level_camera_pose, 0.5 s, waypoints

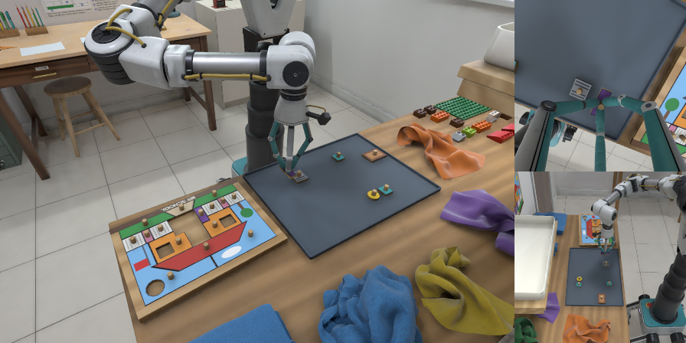R 77 499 623, 0 100 0, -91 0 -41, 7, tips 0 -8 198, 9 5 199, -9 5 199. Base. Camera 1288, -1 64 77, 100 1 0
R519625406500600500409500459007t500500500i500500500m500500500 B500500500

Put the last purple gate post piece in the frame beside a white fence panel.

R487625387500600500409500458003t500512495i482491492m518491492
